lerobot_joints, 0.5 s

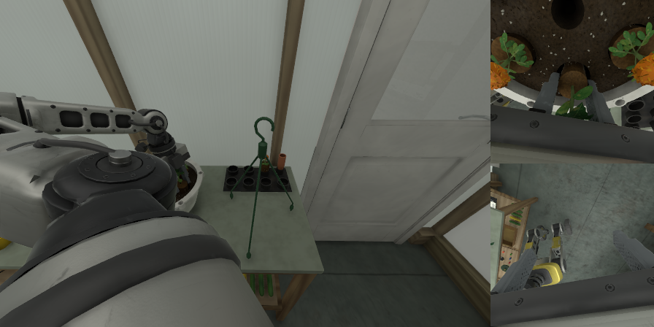R joints -8 138 36 86 139 -109 24, 349 -316 1317, 0 0 -100, 0 -100 0, 110. L joints 71 135 -93 122 -77 67 -82, 135 498 947, 8 -16 -98, 90 43 0, 37. Torso joints 439. Base. Head 55 38. Camera 90 71 1325, 45 64 -62, 82 -57 0
{"right_j1.pos": -8.4, "right_j2.pos": 137.8, "right_j3.pos": 36.2, "right_j4.pos": 85.7, "right_j5.pos": 138.8, "right_j6.pos": -109.2, "right_j7.pos": 24.2, "right_grip.pos": 100, "left_j1.pos": 71.3, "left_j2.pos": 135.3, "left_j3.pos": -93.4, "left_j4.pos": 122.2, "left_j5.pos": -76.7, "left_j6.pos": 67.2, "left_j7.pos": -82.4, "left_grip.pos": 34, "t1.pos": 439.2, "forward.pos": 0.0, "left.pos": 0.0, "turn_left.pos": 0.0, "pan.pos": 55.0, "tilt.pos": 38.1}

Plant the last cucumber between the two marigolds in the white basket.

{"right_j1.pos": -8.4, "right_j2.pos": 137.8, "right_j3.pos": 36.2, "right_j4.pos": 85.7, "right_j5.pos": 138.8, "right_j6.pos": -109.2, "right_j7.pos": 24.2, "right_grip.pos": 100, "left_j1.pos": 71.2, "left_j2.pos": 134.6, "left_j3.pos": -94.9, "left_j4.pos": 122.0, "left_j5.pos": -77.6, "left_j6.pos": 65.7, "left_j7.pos": -82.3, "left_grip.pos": 51, "t1.pos": 439.2, "forward.pos": 0.0, "left.pos": 0.0, "turn_left.pos": 0.0, "pan.pos": 54.9, "tilt.pos": 38.0}
